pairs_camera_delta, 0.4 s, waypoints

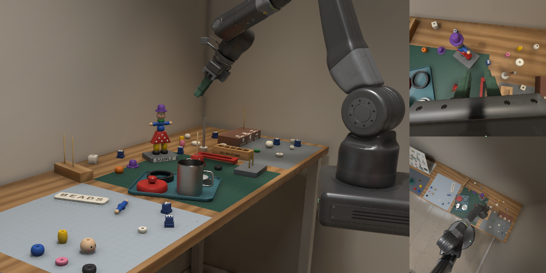R -17 -145 1622, -56 75 35, 31 -21 93, 25. Base. Camera 458, 4 -97 -23

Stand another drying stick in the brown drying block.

position x=-119 y=+16 z=-87 rotation rx=+0.5 ry=-11.3 rz=-2.6 | base forward=+0 left=+0 turn_left=+0.0
